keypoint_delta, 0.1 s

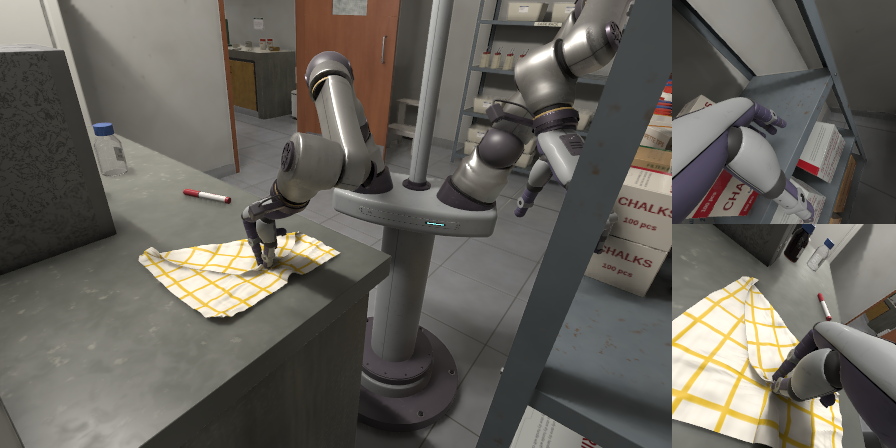R -122 405 592, 2 100 -1, -70 2 71, 0, tips 17 43 138, 23 56 138, 6 36 96, -11 28 71. L 347 283 524, 0 100 0, -23 0 97, 106, tips 17 12 136, 28 -115 137, 6 -116 138, -18 -116 134. Camera 1272, 2 48 88, 100 -3 0

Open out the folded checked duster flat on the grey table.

R499497501499500501499500501t500519493i498482492m500498496r500500499 L500500500
